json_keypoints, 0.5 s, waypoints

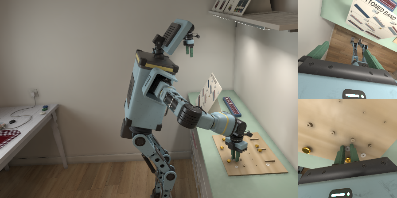R 386 -509 820, -1 0 -100, 41 -91 -1, 17. L 379 338 1248, 0 0 -100, 0 -100 0, 110. Base. Camera -146 -1555 1670, 7 92 -37, 99 -12 -10
{"right": {"points": [386.8, -509.6, 940.1, 378.4, -492.6, 820.2, 393.4, -526.1, 820.0]}, "left": {"points": [379.0, 337.1, 1368.5, 379.4, 272.6, 1248.2, 379.5, 402.6, 1248.8]}, "base": [0.0, 0.0, 0.000]}

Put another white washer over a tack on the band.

{"right": {"points": [389.7, -509.9, 970.4, 382.2, -494.7, 850.5, 395.4, -524.8, 850.3]}, "base": [-0.1, 0.0, 0.000]}
